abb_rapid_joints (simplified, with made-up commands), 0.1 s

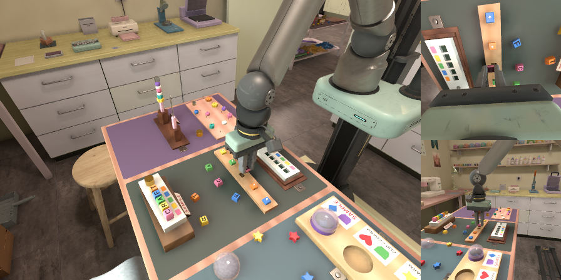R joints -6 43 6 97 -6 40 -75, 578 93 43, 0 0 -100, 100 -1 0, 15. Torso joints 491. Camera 859 415 495, -36 -67 -65, -87 49 -2
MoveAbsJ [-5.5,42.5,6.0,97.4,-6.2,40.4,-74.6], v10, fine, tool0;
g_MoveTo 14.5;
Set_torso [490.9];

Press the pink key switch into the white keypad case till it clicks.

MoveAbsJ [-7.5,38.4,6.2,103.0,-6.2,38.9,-72.1], v300, fine, tool0;
g_MoveTo 0.4;
